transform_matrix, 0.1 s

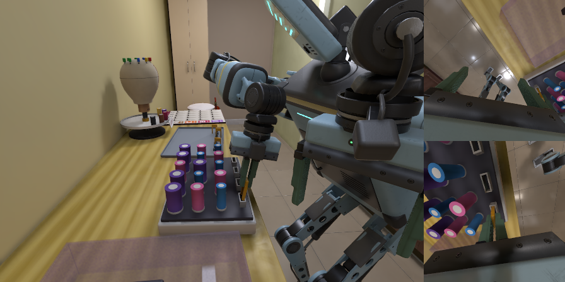R 422 71 112, 20 5 -98, -95 26 -18, 7. L 404 331 219, 0 0 -100, 47 -88 0, 110. Base. Camera 619 498 414, -23 -90 -38, -97 26 -2
right matrix: -0.247 -0.948 0.200 0.422 -0.964 0.261 0.048 0.071 -0.098 -0.181 -0.979 0.112; gripper: 0.007
left matrix: 0.880 0.475 0.004 0.404 0.475 -0.880 0.002 0.331 0.005 0.001 -1.000 0.219; gripper: 0.110
base: 0.000 0.000 0.000

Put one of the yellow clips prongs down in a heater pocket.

right matrix: -0.253 -0.959 0.124 0.423 -0.966 0.258 0.026 0.071 -0.057 -0.114 -0.992 0.108; gripper: 0.000
left matrix: 0.880 0.475 0.004 0.404 0.475 -0.880 0.002 0.331 0.005 0.000 -1.000 0.219
